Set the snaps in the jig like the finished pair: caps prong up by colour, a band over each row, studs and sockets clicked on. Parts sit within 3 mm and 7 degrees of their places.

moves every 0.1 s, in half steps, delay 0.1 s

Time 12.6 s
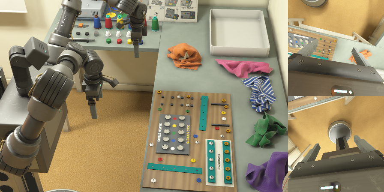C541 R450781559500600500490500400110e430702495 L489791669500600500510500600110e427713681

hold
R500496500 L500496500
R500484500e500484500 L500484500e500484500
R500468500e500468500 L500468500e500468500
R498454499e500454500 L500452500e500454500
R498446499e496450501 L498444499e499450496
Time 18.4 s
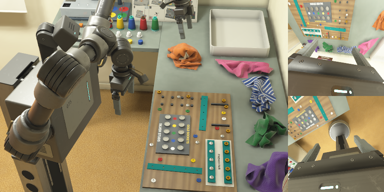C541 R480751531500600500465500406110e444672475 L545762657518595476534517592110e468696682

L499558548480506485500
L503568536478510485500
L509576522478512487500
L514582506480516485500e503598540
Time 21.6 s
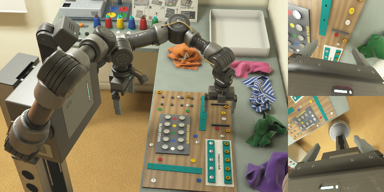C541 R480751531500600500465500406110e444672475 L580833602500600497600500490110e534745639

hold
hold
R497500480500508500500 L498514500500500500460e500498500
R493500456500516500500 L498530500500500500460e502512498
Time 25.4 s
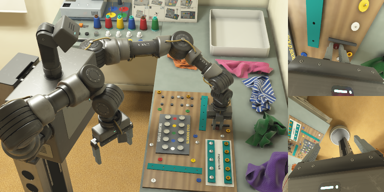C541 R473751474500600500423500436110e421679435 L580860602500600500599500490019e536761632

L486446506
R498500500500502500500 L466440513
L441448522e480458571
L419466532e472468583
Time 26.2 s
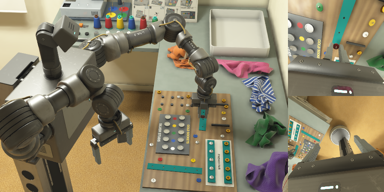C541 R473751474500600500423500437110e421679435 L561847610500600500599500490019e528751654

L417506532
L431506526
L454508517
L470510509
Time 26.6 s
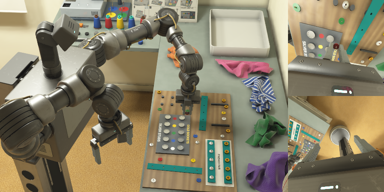C541 R473751474500600500423500437110e422679435 L544847616500600500599500490019e521752665

hold
L496502502
L500500500
hold
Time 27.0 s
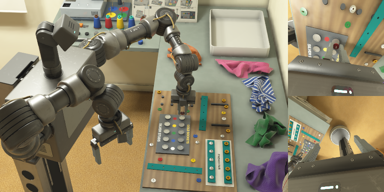C541 R473751474500600500423500437110e422679435 L540849618500600500599500490019e520752667

hold
L498514500
L498528500
L498534502
L500528500
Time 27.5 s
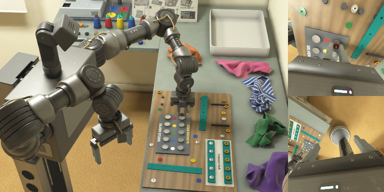C541 R473751474500600500423500437110e422679435 L540852618500600500599500490019e520754667

L500518500
L500510500
hold
hold
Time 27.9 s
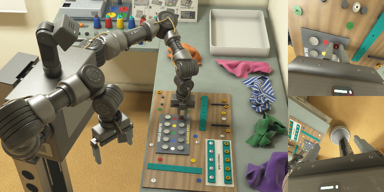C541 R473751474500600500423500437110e422679435 L540856618500600500599500489019e521756666

L500500500
hold
hold
L500500500500500500510
L500500500500500500509
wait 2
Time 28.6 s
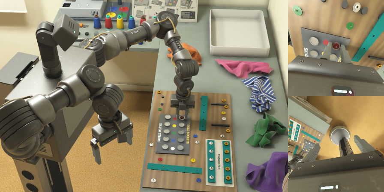C541 R473751474500600500423500437110e422679435 L540856618500600500599500490029e521756666

L498490500
L498472498
L491460480500500500504
L477460449
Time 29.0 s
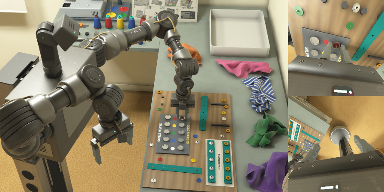C541 R474751474500600500423500437110e422679435 L540854618500600500599500490028e520755667

L464472419
L455486401e548492425
L451494391e555496408
L449498389e553500393
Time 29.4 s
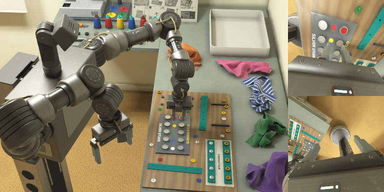C541 R473751474500600500423500437110e422679435 L534848604500600500599500490032e526753658

L449500387e547504385
L449500391e539506381
L447500388e532510373
Re502498496 L447502390e524496369
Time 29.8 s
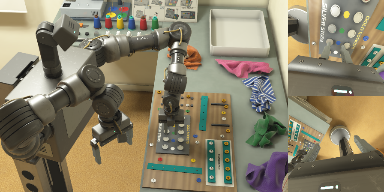C541 R473751474500600500423500437110e422679435 L524848582500600500599500490032e535753635

L453504397e516488370
L460510413e507494390
L472514437498500500500e500504424
L481520463e497516454
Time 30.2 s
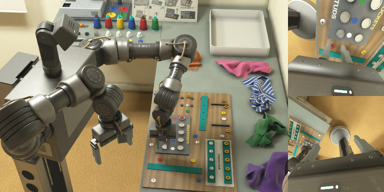C541 R473751473500600500423500437110e422679434 L514849562500600501599500490032e539753610

L490516484
hold
L500502498
hold
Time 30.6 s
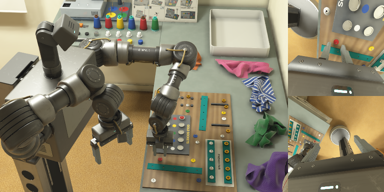C541 R473751474500600500423500437110e422679434 L512852557500600500599500490032e538755604

hold
L500518500
L500536502500502500500
L500540502
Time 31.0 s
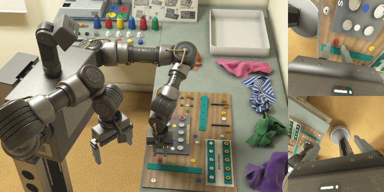C541 R473751474500600500423500437110e422679434 L512852556500600500599500490032e538756604

L502530502
L500520500
L500512500
hold
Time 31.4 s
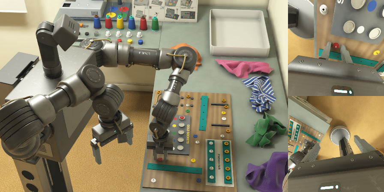C541 R473751474500600500423500437110e422679434 L512859557500600500599500489032e538761604

hold
hold
L500500500500500500484
hold
hold
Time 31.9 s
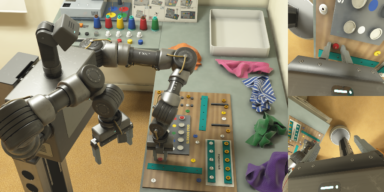C541 R473751474500600500423500437110e422679434 L512860557500600500599500489032e538762604

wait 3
L500500500500500500497
hold
hold
L500480500
L500460504
L503442524
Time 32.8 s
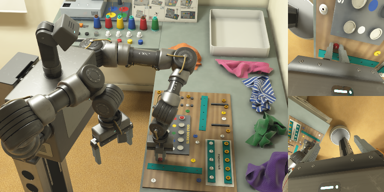C541 R473751474500600500423500437110e422679434 L512859557500600500599500489019e538761604

L509440550
L514452580
L517474605e493472612
L521492619e484482630
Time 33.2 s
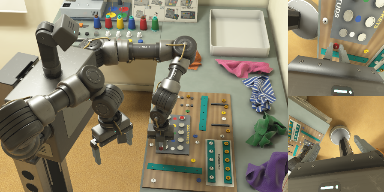C541 R473751473500600500423500437110e422679434 L513848565500600500599500489019e539753614

L523498621
L521500619
L519500619
L521500619
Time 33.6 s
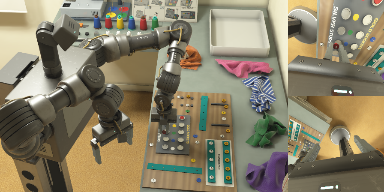C541 R474751474500600500423500437110e422679434 L518847589500600500599500489019e534751640

L521502615
L517504603
L514506584e444502578
L510508558e461500551
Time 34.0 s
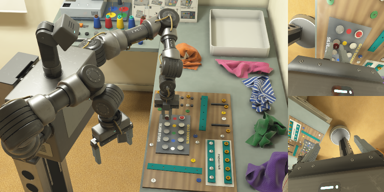C541 R473751474500600500423500437110e422679434 L521847611500600499599500489019e521751666

L507510534
L504506514
hold
L500500500
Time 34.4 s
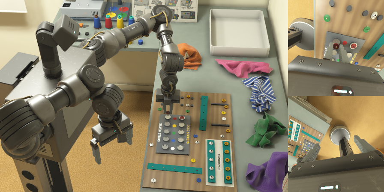C541 R473751474500600500423500437110e422679435 L523849620500600500599500489019e515752673

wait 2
L500512500
L500526498
L500532500
L500528500
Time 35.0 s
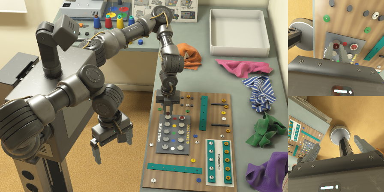C541 R473751474500600500423500437110e422679435 L523851620500600500599500489019e516753673

L500518500
L500510500
L500504500
L498502500
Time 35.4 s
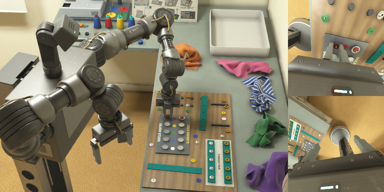C541 R473751474500600500423500437110e422679435 L523856620500600500599500489019e516755672

hold
hold
L500500500
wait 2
L500500500500500500509
hold
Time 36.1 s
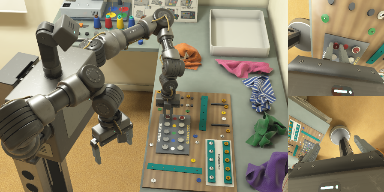C541 R473751474500600500423500437110e422679435 L523856620500600500599500489019e516756672

hold
hold
L500492500
L500476500
L518462503500500500504
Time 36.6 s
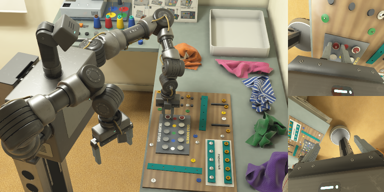C541 R473751474500600500423500437110e422679435 L523856620500600500599500489028e516755672

L546460505
L574470508
L594484511e515480482
R502500500 L606492513
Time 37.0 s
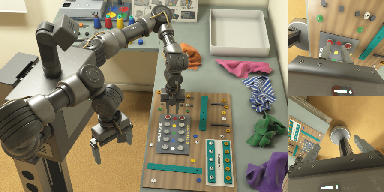C541 R473751474500600500423500437110e422679435 L530849621500600500599500489032e516752673

L608498513
L606500513
L606500513
L608498513
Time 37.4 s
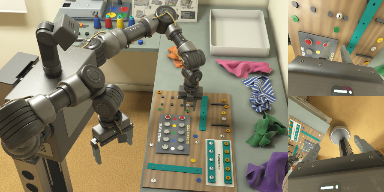C541 R474751474500600500423500437110e422679434 L551848623499600500599501489032e520750667

L606500513
L608502513e540498433
L606504513
L600504513
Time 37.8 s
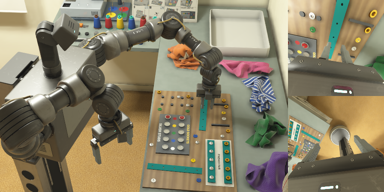C541 R473751474500600500423500437110e422679434 L573848626499600499599501489032e527750655

L584510512
L562516510
L536520505
L518516503
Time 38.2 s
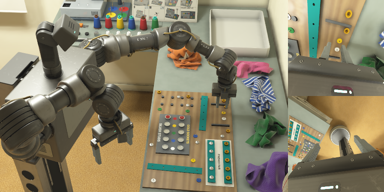C541 R474751474500600500423500437110e422679435 L590850628499600500599501489032e534755639

hold
hold
hold
hold
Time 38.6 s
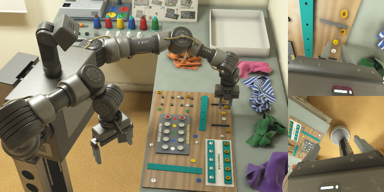C541 R473751474500600500423500437110e422679435 L592852628500600500599500489032e535757636

L500520500
L498536500
L498542500
L500530500
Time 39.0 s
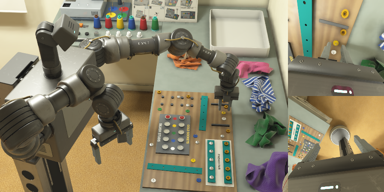C541 R473751474500600500423500437110e422679434 L592855628499600500599501489032e535760635

L500520500
L500510498
L500504498
hold
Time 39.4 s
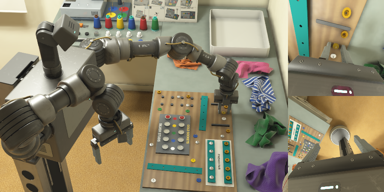C541 R474751474500600500423500437110e422679434 L592860628500600500599500489032e535763633

hold
L500500500500500500484
hold
hold
hold
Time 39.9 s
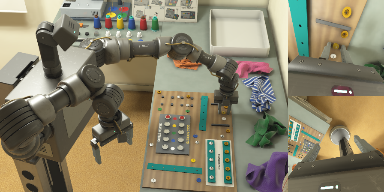C541 R474751474500600500423500437110e422679434 L592860628500600500599500489028e535763633

hold
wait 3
L500482500
L496464500
L482444493
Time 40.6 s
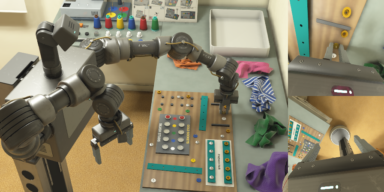C541 R474751474500600500423500437110e422679435 L592858628500600500599500489019e535763633

L460440485
L435450472
L413470463e472462575
L401488459e472476567
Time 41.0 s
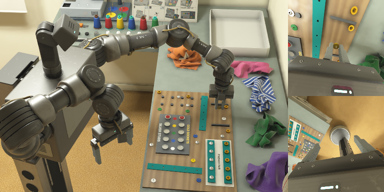C541 R473751474500600500423500437110e422679435 L583848624500600500599500489019e532753644

L397496457
L397500457
L397502457
L397502457
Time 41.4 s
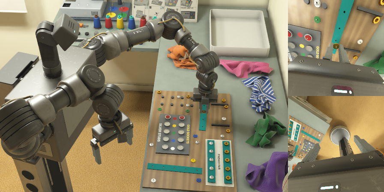C541 R473751474500600500423500437110e422679434 L563847616500600500599500489019e527750656

L397504457
Re500502500 L411504461e498502502
L427506468e502502498
L451508479e504500494
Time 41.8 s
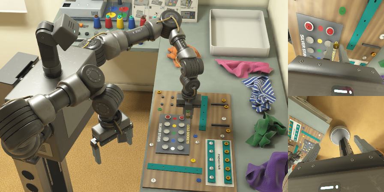C541 R473751474500600500423500437110e422679434 L544847608500600500599500489019e525751659

L466512487e502508496
Le502506494
L494504498
hold
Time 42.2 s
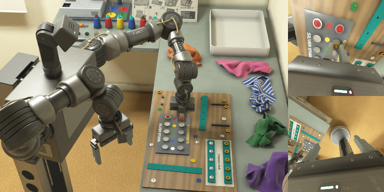C541 R474751474500600500423500437110e422679434 L539849606500600500599500489019e526752658

L498502500
hold
L500508500
L500520500
L500530500
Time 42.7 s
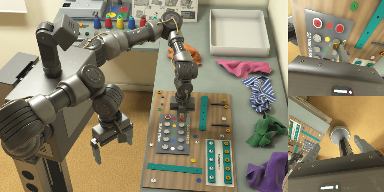C541 R473751474500600500423500437110e422679434 L539849606500600500599500489019e526752658

L500530500
L500524500
L500516500
L500508500
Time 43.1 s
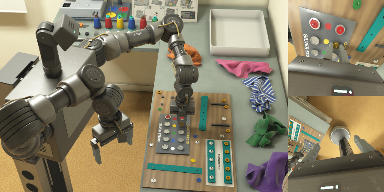C541 R474751474500600500423500437110e422679434 L539855606499600500599501489019e527755657

hold
hold
hold
L498502500500500500510
L498502500500500500509
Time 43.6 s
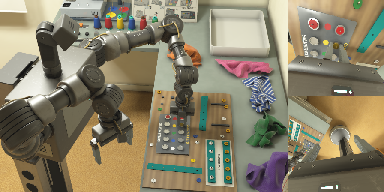C541 R473751474500600500423500437110e422679434 L539856606500600500599500489019e527756657

hold
hold
hold
hold
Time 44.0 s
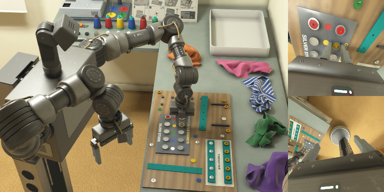C541 R474751474500600500423500437110e422679434 L538856606500600500599500489028e527756657

L500488500
L500472498
L505460480500500500504
L509460450
L514472418e536478429
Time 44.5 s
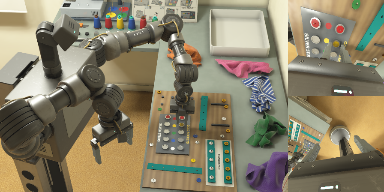C541 R473751474500600500423500437110e422679434 L539852605500600500599500489028e527754657

L519484396
L521494387
L519498383
L519500385
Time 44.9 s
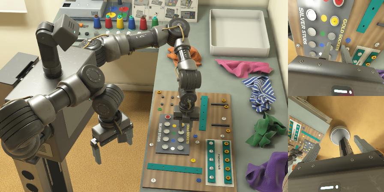C541 R474751474500600500423500437110e422679434 L542848586500600500599500489032e534751640

L519502386
L519504395
L517510408e507506408
L512516434
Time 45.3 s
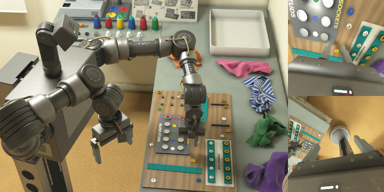C541 R473751474500600500423500437110e422679434 L546848564499600500599501489032e538753618

L507518460
L503516482
hold
hold
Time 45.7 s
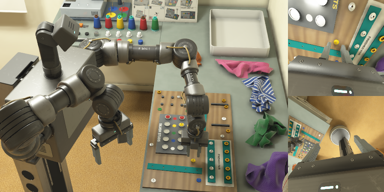C541 R473751474500600500423500437110e422679434 L548851554500600500599500489032e539755607

hold
L500500500
L500502500
L500518500
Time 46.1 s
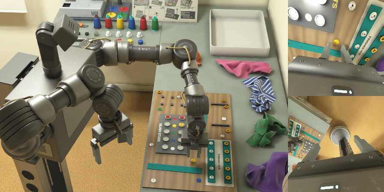C541 R473751474500600500423500437110e422679434 L548852554500600500599500489032e539755607

L500534500
L500538502
L502530500
L500520500
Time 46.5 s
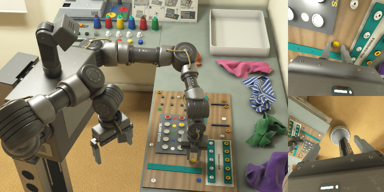C541 R473751474500600500423500437110e422679434 L548857554500600500599500489032e538759607

L500512500
hold
hold
hold
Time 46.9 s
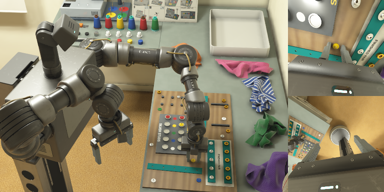C541 R473751474500600500423500437110e422679434 L548860554500600500599500489032e538761606

L500500500500500500484
hold
hold
hold
hold
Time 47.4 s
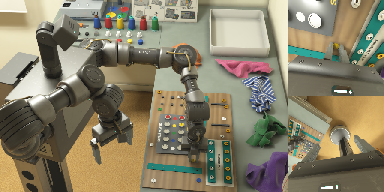C541 R473751474500600500423500437110e422679434 L548860554500600500599500489019e538761606

hold
L498482500
L498464504
L491444518
L481438539
L468450567e498460574
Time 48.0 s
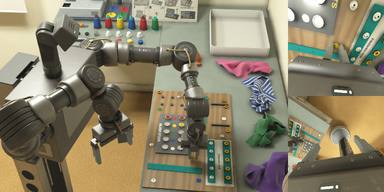C541 R474751474500600500423500437110e422679434 L547854555500600500599500489019e539757609

L457472589e493472590
L451490601
L449496603
L449500603
